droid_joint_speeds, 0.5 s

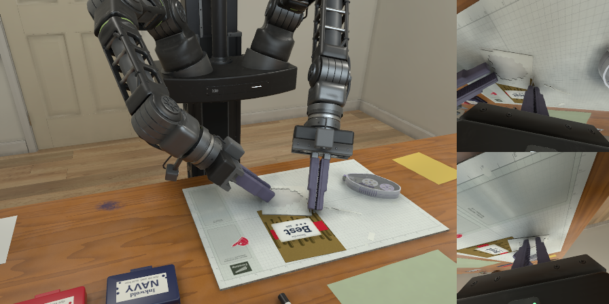R joints 26 65 24 62 8 58 -105, 649 -113 23, 7 75 -66, -100 9 0, 16. L joints -16 61 -5 79 -6 9 -13, 718 -38 22, 53 -33 -78, 48 88 -5, 2. Torso joints 499. Camera 1189 -362 412, -85 27 -45, 31 95 -1

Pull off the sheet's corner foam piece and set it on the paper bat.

[0.00, 0.00, 0.00, 0.00, 0.00, 0.00, 0.00, 0.86, -0.55, 0.08, -0.64, 0.01, 0.27, 0.01, 0.62, 0.94, 0.000]
